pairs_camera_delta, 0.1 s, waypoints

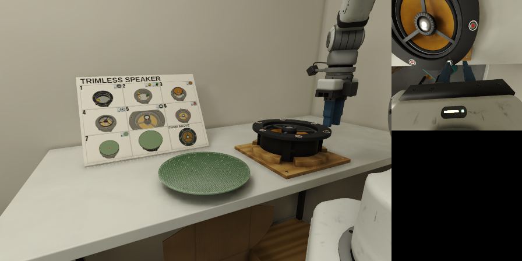R 395 -26 613, 2 96 27, 90 -14 42, 28. Camera 276, -2 -96 -27

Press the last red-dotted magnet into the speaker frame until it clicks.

position x=+0 y=+0 z=+0 rotation rx=-0.2 ry=+0.0 rz=-0.1
